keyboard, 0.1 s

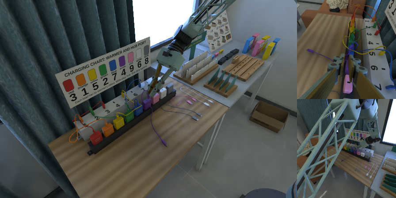R 4 587 718, -51 69 -51, -69 2 72, 11. Camera 744, -1 66 75, 100 2 0

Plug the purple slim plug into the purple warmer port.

> a4 f4 w3 x11
